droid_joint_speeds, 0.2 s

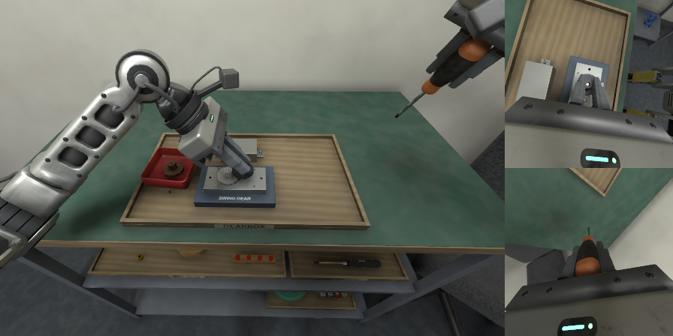R joints 119 61 -92 112 -93 90 -86, 472 -275 239, 49 -6 -87, 62 73 30, 29. L joints 49 30 -39 113 -100 91 -24, 409 39 84, 3 -60 -80, -100 -4 0, 13. Torso joints 362. Base. Head 3 46. Camera 120 4 376, 69 4 -72, 6 -100 0

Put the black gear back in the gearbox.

[0.00, 0.00, 0.00, 0.00, 0.00, 0.00, 0.00, 0.83, -0.05, 0.00, -0.03, -0.01, -0.04, -0.04, -0.03, 1.00, 0.000, 0.000, 0.000, 0.00, 0.00, 0.00]
